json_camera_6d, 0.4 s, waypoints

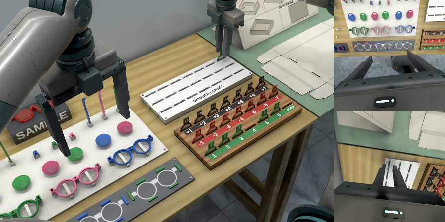R 193 -211 1246, 5 71 70, 57 56 -60, 26. L -139 35 698, 5 71 70, 75 -49 45, 128. Base. Camera 771, -5 -71 -70
{"right": {"position": [0.193, -0.211, 1.246], "rotation": [0.818, -0.431, 0.381, 0.573, 0.556, -0.602], "gripper": 0.026}, "left": {"position": [-0.139, 0.035, 0.698], "rotation": [-0.662, -0.501, 0.557, 0.748, -0.491, 0.447], "gripper": 0.128}, "base": [0.000, 0.000, 0.000]}

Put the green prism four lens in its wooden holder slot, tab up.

{"right": {"position": [0.190, -0.210, 1.247], "rotation": [0.818, -0.431, 0.380, 0.573, 0.556, -0.602], "gripper": 0.026}, "left": {"position": [-0.139, 0.035, 0.698], "rotation": [-0.662, -0.501, 0.557, 0.748, -0.492, 0.447], "gripper": 0.128}, "base": [0.000, 0.000, 0.000]}
